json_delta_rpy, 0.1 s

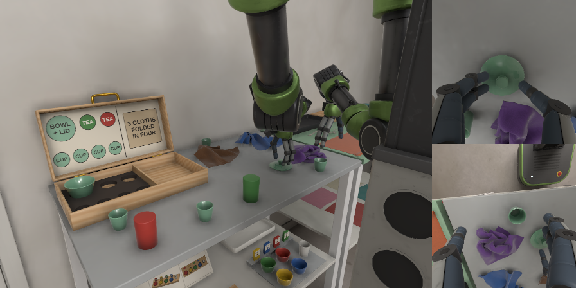R 299 -432 972, 0 0 -100, 0 100 0, 126, tips 0 -75 146, 12 74 147, -12 74 147. L 424 -304 888, 0 -1 -100, 96 -27 1, 49, tips 0 34 145, 12 -33 147, -12 -33 146. Base. Camera -204 505 1290, 75 -58 -32, -62 -79 -1

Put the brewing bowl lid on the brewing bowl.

{"left": {"position": {"x": 0.0, "y": -0.2, "z": -2.3}}}
